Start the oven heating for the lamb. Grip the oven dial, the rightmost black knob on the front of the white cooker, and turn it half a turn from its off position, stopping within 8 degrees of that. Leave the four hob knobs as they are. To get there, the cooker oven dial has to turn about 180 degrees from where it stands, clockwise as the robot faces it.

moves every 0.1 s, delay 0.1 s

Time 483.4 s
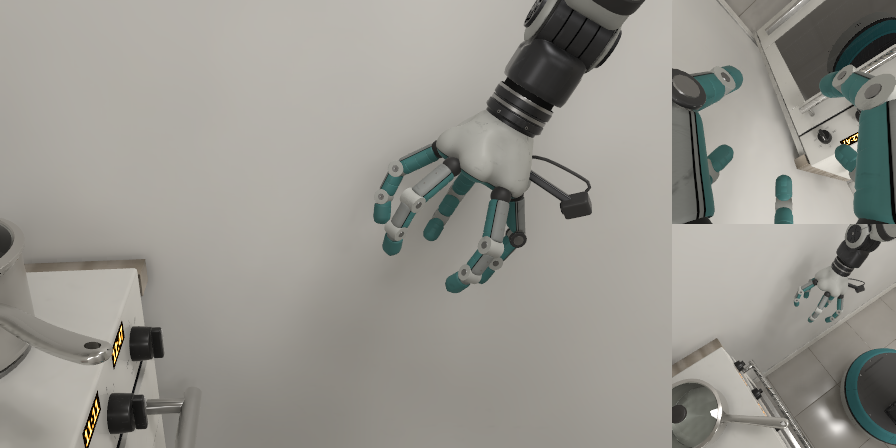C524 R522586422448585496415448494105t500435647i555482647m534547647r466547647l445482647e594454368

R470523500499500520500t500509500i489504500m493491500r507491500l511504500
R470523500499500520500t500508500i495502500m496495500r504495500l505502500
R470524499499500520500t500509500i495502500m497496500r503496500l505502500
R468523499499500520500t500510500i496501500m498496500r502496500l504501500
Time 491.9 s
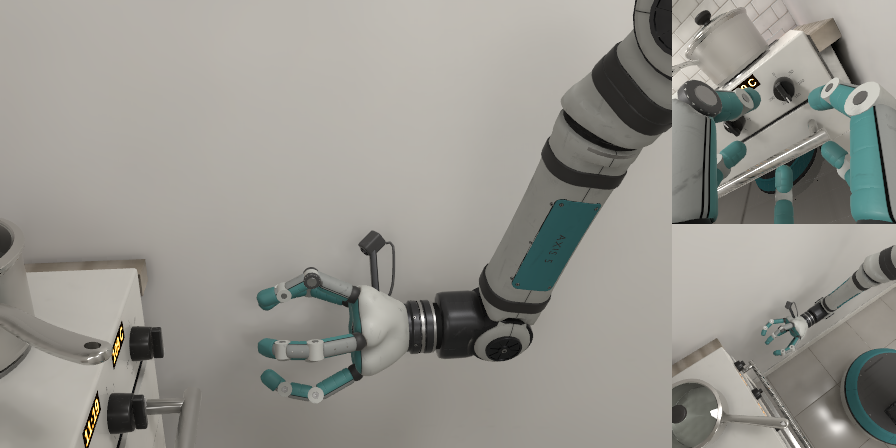C524 R482612423400500493500600500074t500454647i544486647m527537647r474536647l457486647e573520392

hold
hold
hold
hold
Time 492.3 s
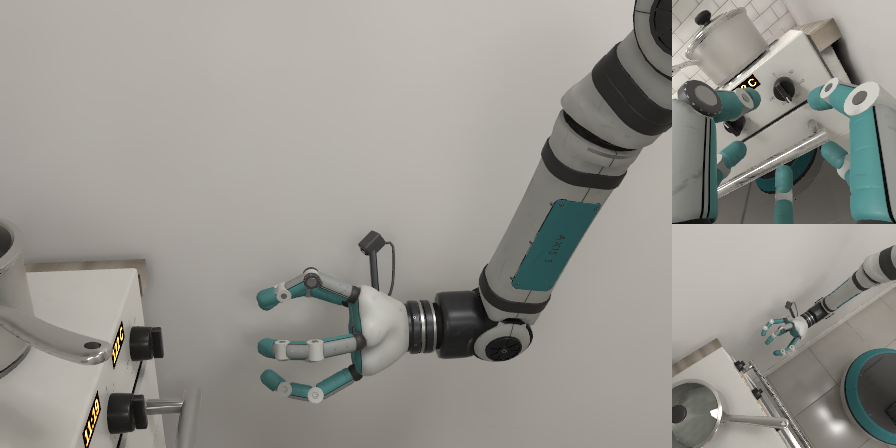C524 R482612423400500493500600500074t500454647i544486647m527537647r474536647l457486647e573520392

hold
hold
hold
hold
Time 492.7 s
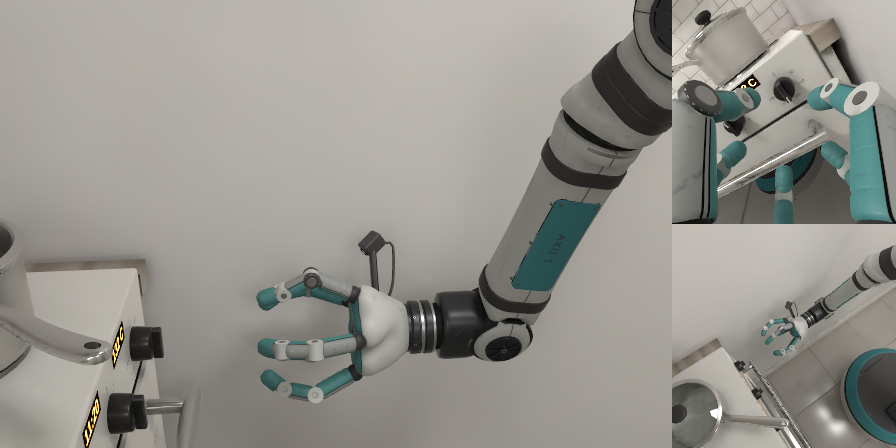C524 R482612423400500493500600500074t500454647i544486647m527537647r474536647l457486647e573520392

hold
hold
hold
hold
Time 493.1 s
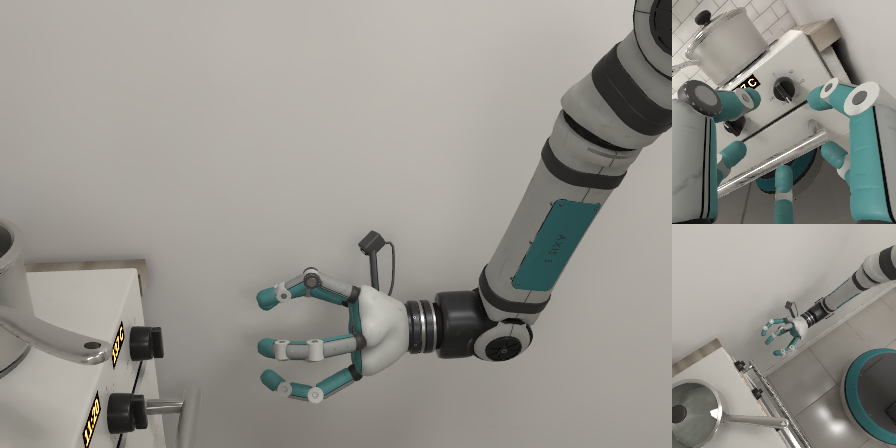C524 R482612423400500493500600500074t500454647i544486647m527537647r474536647l457486647e573520392

done
